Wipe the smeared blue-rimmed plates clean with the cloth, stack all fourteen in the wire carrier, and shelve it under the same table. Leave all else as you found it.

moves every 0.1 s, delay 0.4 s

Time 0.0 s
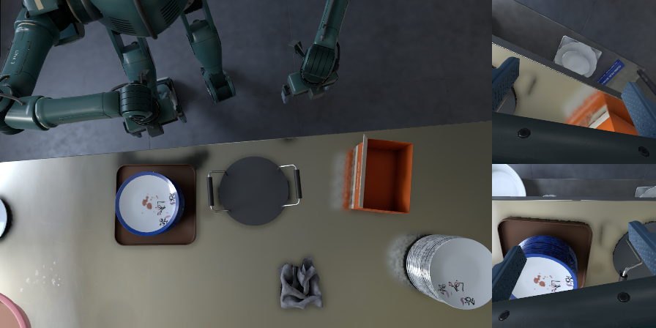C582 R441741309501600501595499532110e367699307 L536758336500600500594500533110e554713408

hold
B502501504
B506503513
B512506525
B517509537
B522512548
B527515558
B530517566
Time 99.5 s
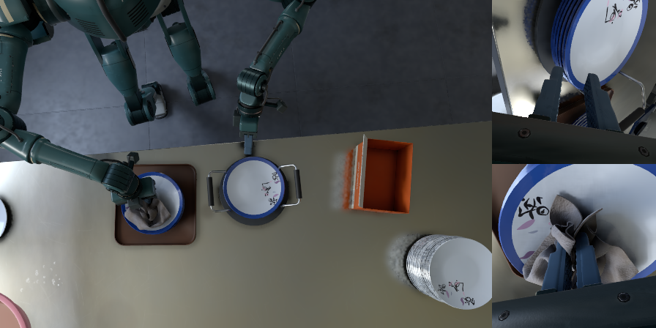C582 R422783263505598479598499522007e350722302 L496776300495576435494435424024e531747401

R516502487 L470491493499507500500
R507502481 L471492491500507500500
R499502479 L472492488500506501500
R490502482 L473492485500506501500
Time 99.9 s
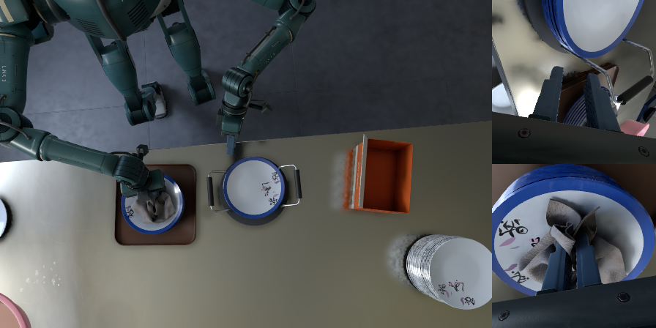C582 R429783267505598479598500522007e354722302 L482772298489576436486435426024e529749395

R484501487 L475493482500505500500
R485494494 L477493480499505500500
R490485501 L478493478499505500500
R490471507 L479493477500505500500
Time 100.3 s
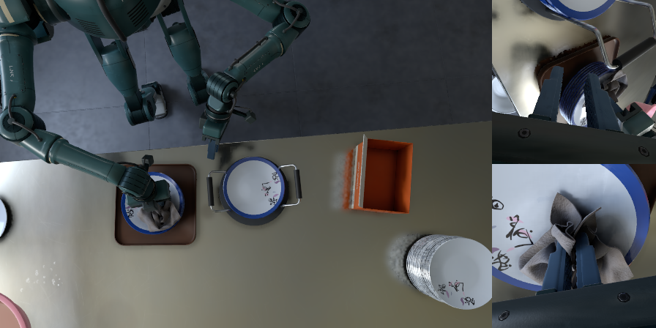C582 R431783260505598480598500522007e361723303 L471769295483575436480434427024e526750385

R486462512 L480493477500504500500
R478462516 L480493477499504500500
R470468520e464479504 L480493477499505500500
R462477523502500500500 L480494476500505500500
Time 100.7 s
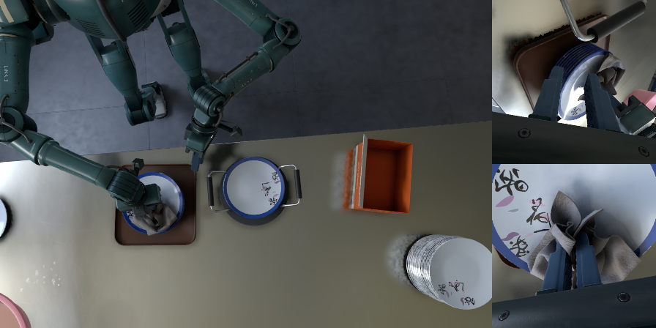C582 R426778258505598480598500522007e356722302 L460766285477575438474434430024e519750373

R458485524 L481494477500504500500
R456488524502501501500 L480494477499504500500
R456489525 L480494477499505501500
R458490524 L481493477499505501500
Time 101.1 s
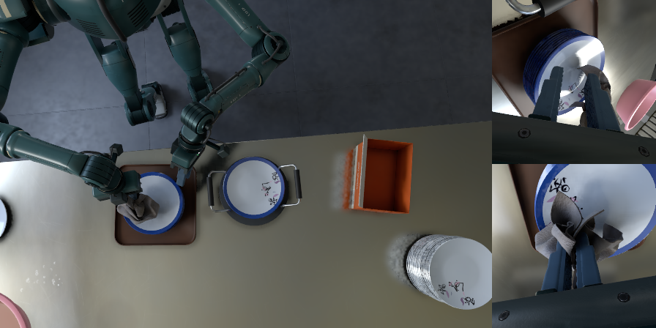C582 R415763265505598479597499522007e344713303 L451763274473575440469434432024e511749362

R462491521502500500500 L481493477500504500500
R471493516 L483494481500503500500
R481496510 L487496485499503500500
R491498505501500501500 L494498492
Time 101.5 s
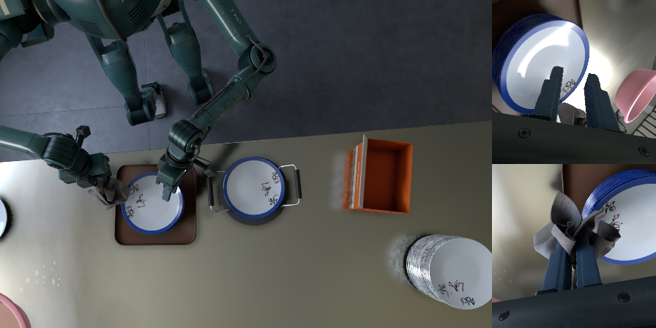C582 R395758276504598481598500522007e324710307 L443760263468574441464433435024e502746353

hold
hold
hold
hold
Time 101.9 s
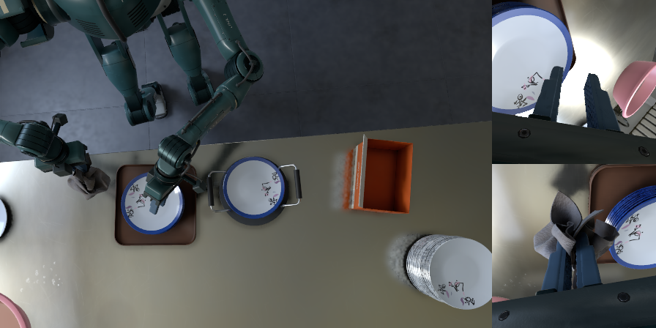C582 R384755282505598482598499522007e311711313 L436758256465574443461433437024e494743346

hold
hold
hold
hold
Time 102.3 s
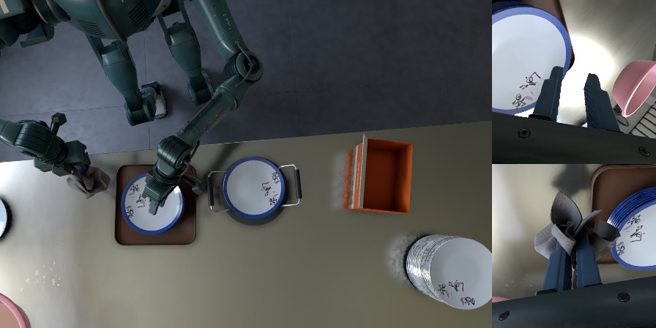C582 R384755282504598483598500522007e311710313 L436758256465574442461433437024e493742346

hold
L500500499
hold
L497504499
L492510497
L484519494
L476526492499500501500
L472532490
L473534490
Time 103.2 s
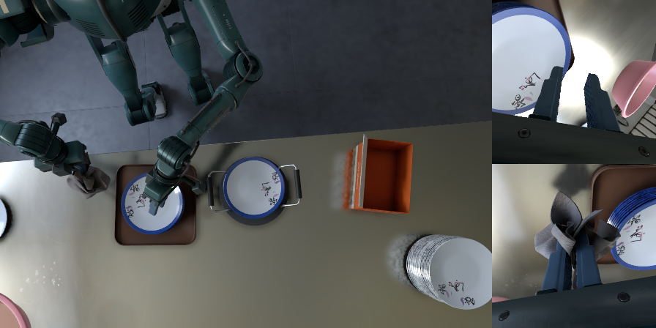C582 R384755282504598483598500522007e311710313 L436758255465574442461433437024e493743346

L479532493
L488529496
L496523498499500501500
L500516500
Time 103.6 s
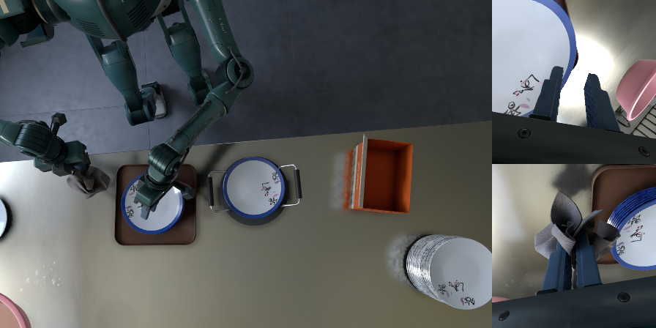C582 R384755282504598483598500522007e311710313 L426769252464573442462432438024e486747344

L502510504
L505505508
L508505512
L510505514
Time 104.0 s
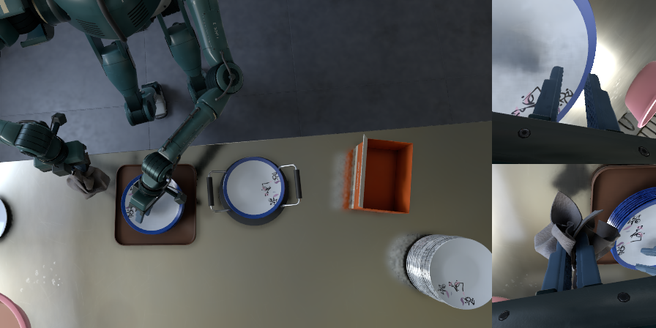C582 R384755282504598483598500522007e311710313 L420782250464573442462431438024e480753344

L510505514
L510506513
L507501511
L504494509501499499500
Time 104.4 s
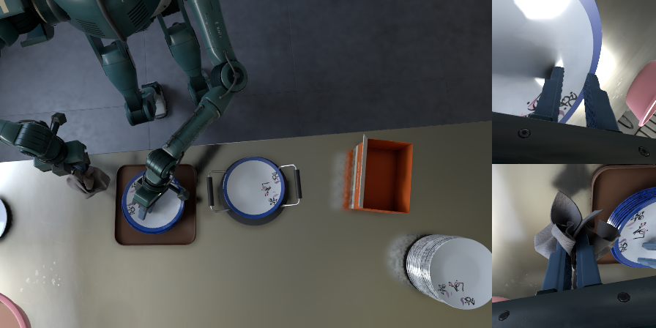C582 R384755282504598483598500522007e311710313 L422783253463572441463430439023e483755346

L502482510500500500500e509492501
L501471512498500501500e513489502
L507474520495500503500
L517486529492500505500
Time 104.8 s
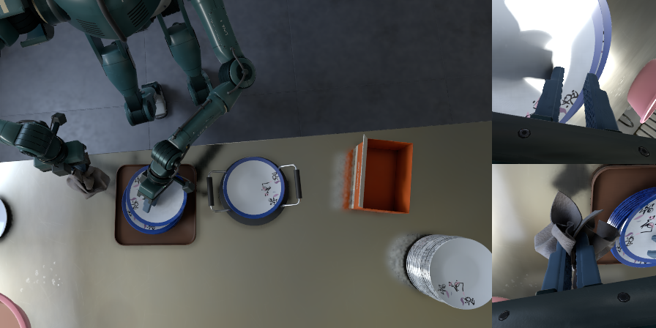C582 R384755282504598483598500522007e311711313 L425783258463572441463430439023e489757349

L524495536491500506500
L525499538490500507500
L525501538490500507500
L526502537490500506500
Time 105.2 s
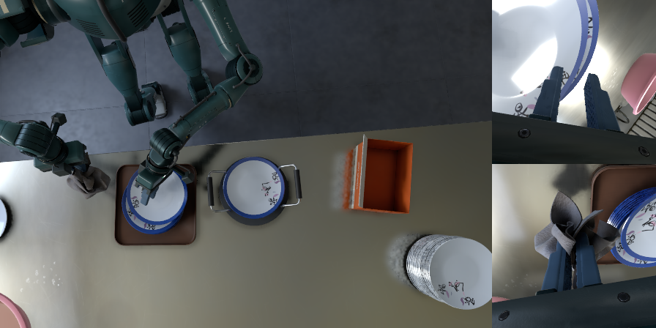C582 R384755282504598483598500522007e311710313 L426773264462569438464427441024e495755351

L521509527490501506500
L513520513492501505500
L504524499495500503500
L497520490497500502500
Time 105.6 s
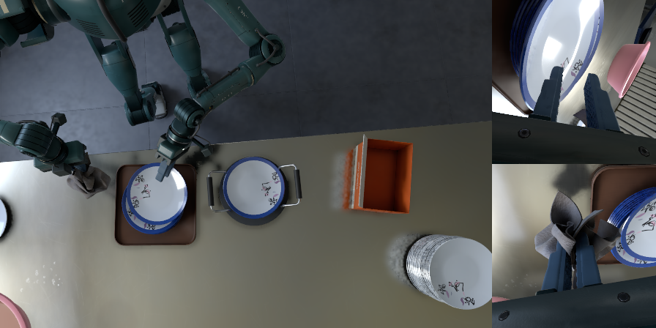C582 R384755282504598483598500522007e311710313 L437772280457555429472416453024e511762370

L493514486
L492509486
L494505491
L498502496
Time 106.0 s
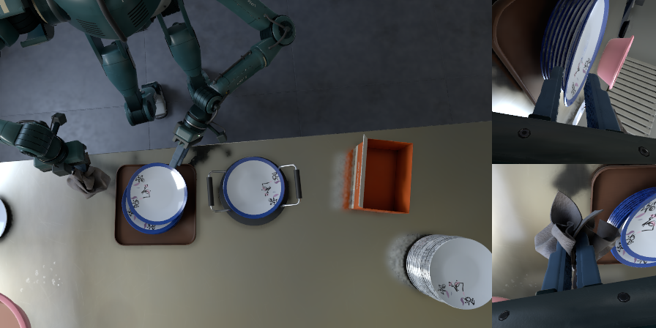C582 R384755282504598483598500522007e311710313 L443779287453543423478410464024e517768385

hold
L500500500500500500476
hold
hold
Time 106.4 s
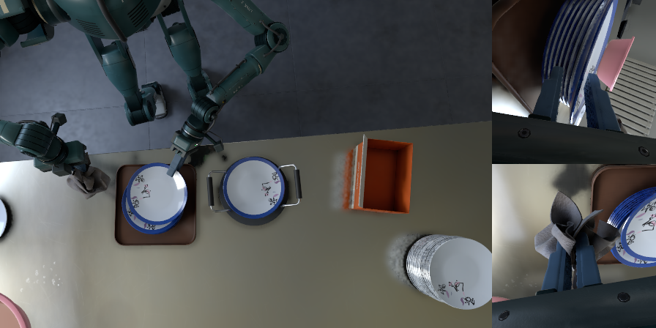C582 R384755282504598483598500522007e311710313 L440783282452541422479409465024e513770382

hold
hold
hold
hold
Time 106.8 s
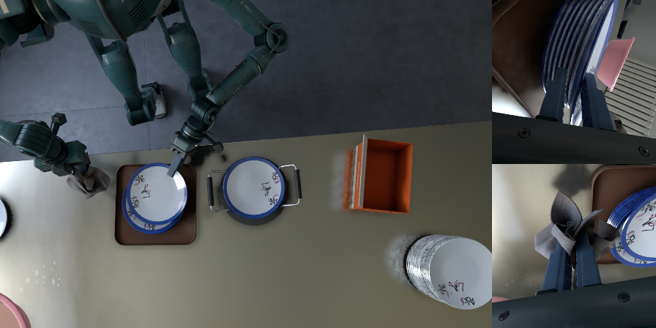C582 R384755282504598483598500522007e311710313 L440783282452541422479409465012e513770381

hold
hold
L501493501499500501500
L502482501496500502500
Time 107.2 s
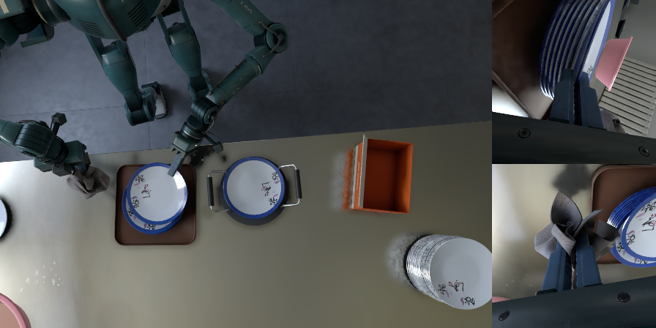C582 R384755282504598483598500522007e311710313 L440782282452540422479408466004e513771381

L505470501494499503500
L509465502494498504500
L518462503496496503500
L529463504498494501500
L542474505499490500500
L552487505499487501500
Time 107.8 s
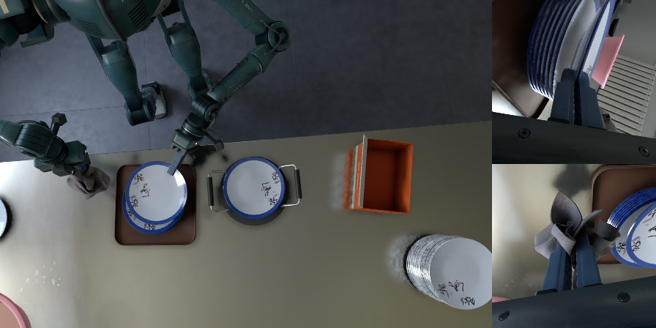C582 R384755282504598483598500522007e311710313 L441776282452536420481407469004e514769382

L556496506499487501500
L556499506499487500500
L556501506499486500500
L557502506499486500500e508494529
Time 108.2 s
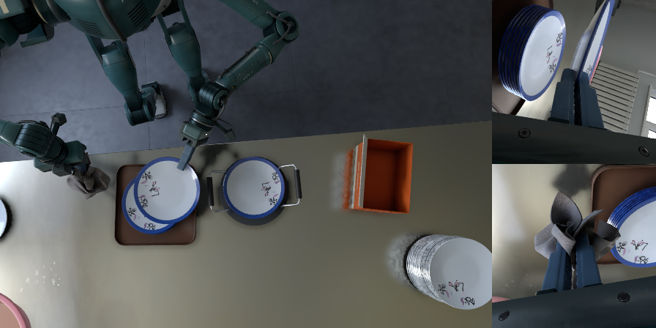C582 R384755282504598483598500522007e311710313 L453762284459533415486406470004e521763387

L555502506499487501500
L550501506500488501500
L538501505500491500500
L525500503499494500500
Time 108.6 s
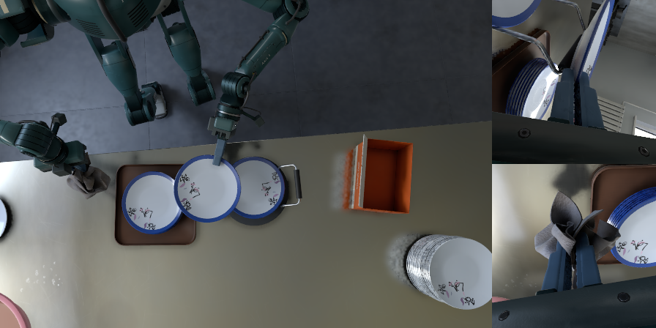C582 R384755282504598483598500522007e311710313 L478761287478532408492405469004e527759400

L513500501499497500500
hold
hold
hold
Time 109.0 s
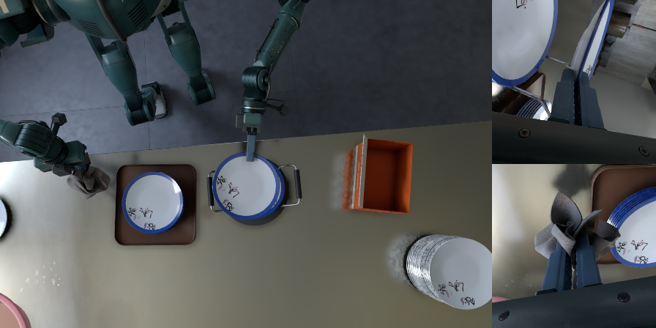C582 R384755282504598483598500522007e311710313 L499762290494533406498405467004e530755410

hold
hold
L499499500
hold
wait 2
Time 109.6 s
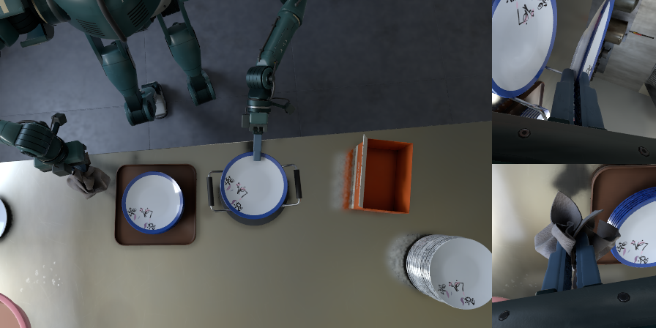C582 R384755282504598483598500522007e311710313 L502762290496532405499405468004e530755411

L499506499502499500500
L499515497505499499500
L499525496506500499500
L500531497506500500500
L500531499504500500500
L500525500502500500500
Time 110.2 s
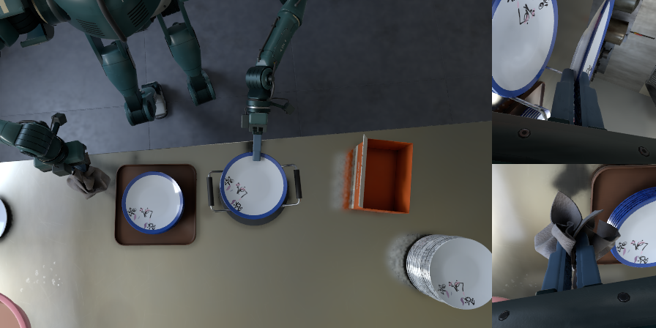C582 R384755282504598483598500522007e311710313 L502763290497534406499406466004e530755411

L500518500
L500512500501500500513
hold
L499502500
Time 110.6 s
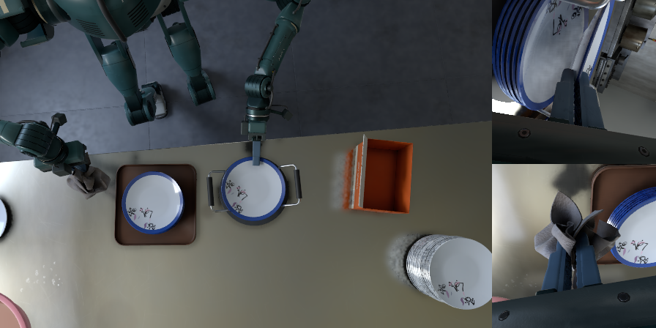C582 R384755282504598483598500522007e311710313 L502776288497543410498409458004e528758408

hold
hold
hold
L500500506506500499500
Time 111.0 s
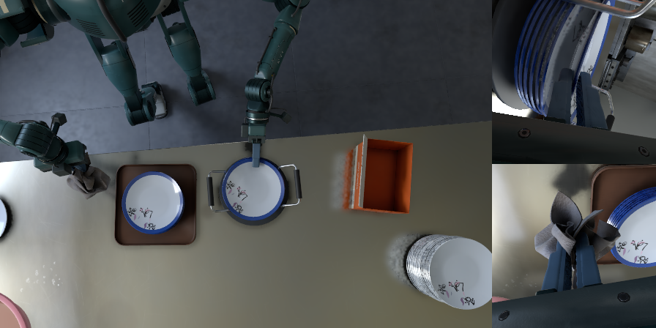C582 R384755282504598483598500522007e311710313 L502781288497544410498410456012e527760408

L500501511513500499500
L500501513516500499500
L500502513517500499508
L500497514516500500500
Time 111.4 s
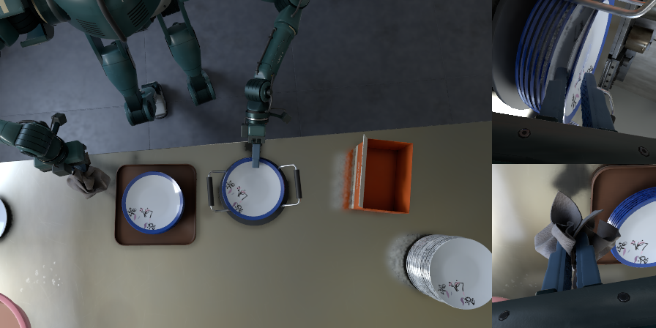C582 R384755282504598483598500522007e311710313 L502782289497545411498411455017e527760408

L498492515514501500500
L490484514511502499500
L480479511509504499500
L467481505505507500500
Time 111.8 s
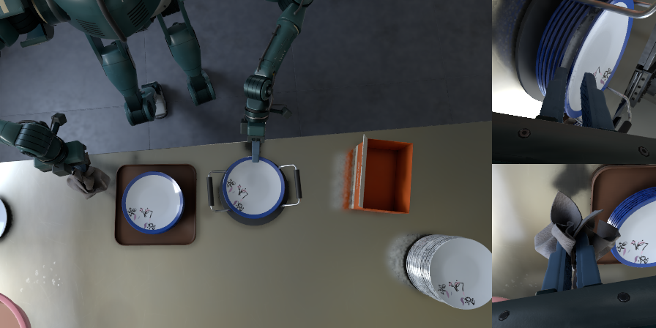C582 R384755282504598483598500522007e311710313 L502782294498565424497424435021e530754406

L455486499501510500500
L451488494499511500500
L451488489499510500500
L453489483499510500500
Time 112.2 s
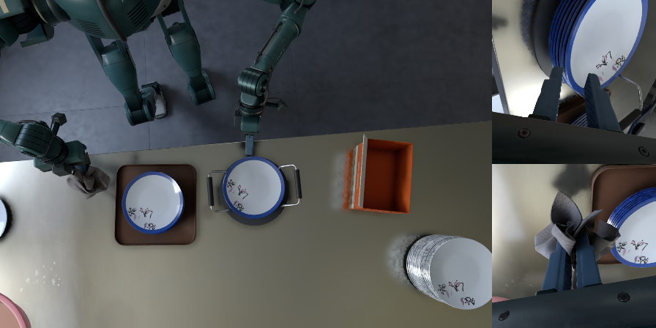C582 R384755282504598483598500522007e311710313 L496774299495576435494435424025e530750401

L457489477499509500500
L461490470500508501500
L464491465500508501500
L467491464499508500500
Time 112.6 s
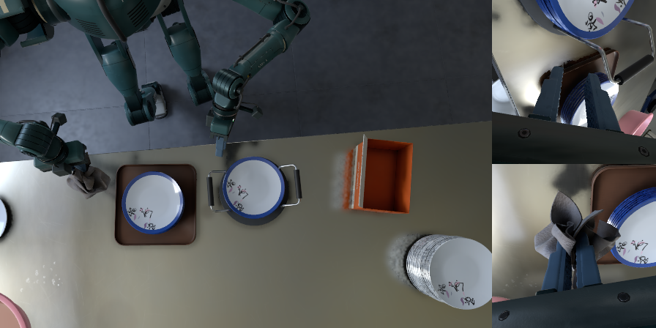C582 R384755282504598483598500522007e311710313 L474769296485575436482434427025e526753389

L468491463499507500500
L468491462499507500500
L469492462499507500500
L471492464499507501500
